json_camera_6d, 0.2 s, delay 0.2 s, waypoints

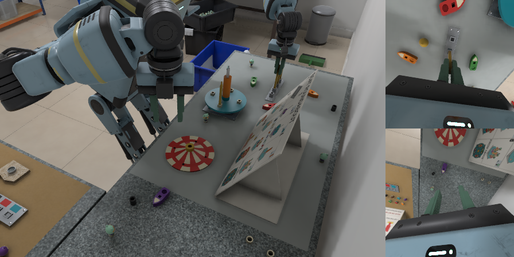R -55 -29 664, -1 74 67, 100 1 1, 42. L 355 -239 1235, 0 74 67, -88 -31 35, 7. Base. Camera 1549, 0 -75 -66
{"right": {"position": [-0.055, -0.029, 0.664], "rotation": [0.003, -0.670, 0.742, 1.000, 0.012, 0.006], "gripper": 0.042}, "left": {"position": [0.355, -0.239, 1.235], "rotation": [-0.468, 0.589, -0.659, -0.884, -0.314, 0.346], "gripper": 0.007}, "base": [0.000, 0.000, 0.000]}

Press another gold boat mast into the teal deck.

{"right": {"position": [-0.055, -0.029, 0.664], "rotation": [0.003, -0.671, 0.742, 1.000, 0.012, 0.007], "gripper": 0.042}, "left": {"position": [0.301, -0.235, 1.188], "rotation": [-0.471, 0.592, -0.654, -0.882, -0.311, 0.354], "gripper": 0.000}, "base": [0.000, 0.000, 0.000]}
